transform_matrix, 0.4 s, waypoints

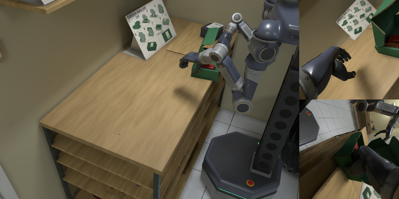R 341 -212 873, 48 13 -87, -27 96 0, 8, tips 15 34 125, 21 57 126, 4 57 125, -12 57 122, -28 57 109. L 395 182 974, 24 -10 -97, -88 40 -26, 46, tips 15 -16 124, 21 -77 125, 4 -77 125, -13 -78 122, -28 -80 109. Base. Camera 68 1361 1762, 33 -70 -64, -90 -43 0
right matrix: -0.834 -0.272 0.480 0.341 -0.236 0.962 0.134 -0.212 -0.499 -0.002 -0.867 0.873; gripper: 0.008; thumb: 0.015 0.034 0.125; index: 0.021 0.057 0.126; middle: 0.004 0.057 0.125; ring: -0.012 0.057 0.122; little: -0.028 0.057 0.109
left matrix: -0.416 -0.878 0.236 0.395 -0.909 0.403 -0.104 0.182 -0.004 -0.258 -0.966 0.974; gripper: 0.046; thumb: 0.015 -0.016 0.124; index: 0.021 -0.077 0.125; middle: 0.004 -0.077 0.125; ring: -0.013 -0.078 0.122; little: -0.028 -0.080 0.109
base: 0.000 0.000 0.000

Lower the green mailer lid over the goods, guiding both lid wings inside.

right matrix: -0.834 -0.272 0.480 0.341 -0.237 0.962 0.134 -0.212 -0.498 -0.001 -0.867 0.873; gripper: 0.000; thumb: 0.016 0.051 0.119; index: 0.020 0.048 0.123; middle: 0.004 0.053 0.124; ring: -0.012 0.051 0.122; little: -0.027 0.053 0.109
left matrix: -0.416 -0.878 0.236 0.395 -0.909 0.403 -0.103 0.181 -0.005 -0.257 -0.966 0.974; ring: -0.012 -0.078 0.122
